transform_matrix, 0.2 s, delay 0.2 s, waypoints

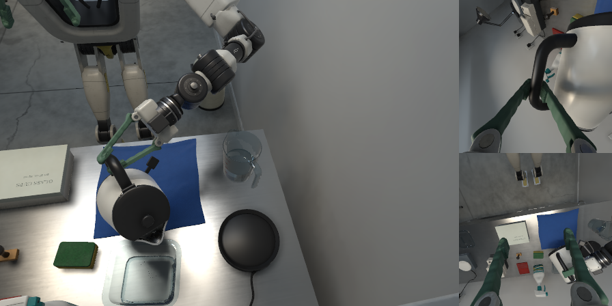R 434 9 1358, 0 0 -100, 0 100 0, 124. L 735 124 1206, 59 -78 -19, 49 54 -69, 14. Camera 1098 284 1746, -54 16 -82, 18 98 7
right matrix: -1.000 0.002 -0.001 0.434 0.002 1.000 0.003 0.009 0.001 0.003 -1.000 1.358; gripper: 0.124
left matrix: -0.641 0.486 0.594 0.735 -0.315 0.540 -0.781 0.124 -0.700 -0.687 -0.193 1.206; gripper: 0.014

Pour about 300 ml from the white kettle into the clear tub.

right matrix: -1.000 0.003 0.000 0.433 0.003 1.000 0.002 0.009 0.000 0.002 -1.000 1.358
left matrix: -0.563 0.467 0.682 0.746 -0.321 0.637 -0.701 0.139 -0.761 -0.614 -0.209 1.224; gripper: 0.000
